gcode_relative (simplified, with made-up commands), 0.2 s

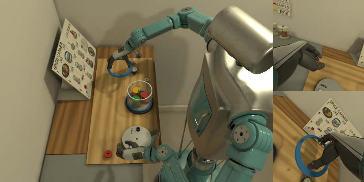R 478 -397 144, 0 0 -100, 100 1 0, 91, tips 14 -3 124, 23 104 124, 6 103 126. L 447 91 150, 41 -71 -58, -87 -50 0, 18, tips 15 -30 125, 21 -63 125, 4 -63 125. Base. Camera 385 593 1180, 0 -62 -79, -100 1 -1

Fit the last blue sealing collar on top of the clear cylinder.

T1 G91 G1 X-19.2 Y29.7 Z20.8 A0.0 B-0.3 C8.3 S96.0
T1 M100 (thumb) -1.4 -2.2 -1.5
T1 M100 (index) -0.3 1.1 -1.0
T1 M100 (middle) -0.3 1.1 -0.2
T2 G91 G1 X0.0 Y0.0 Z0.0 A0.0 B0.0 C0.0 S18.3
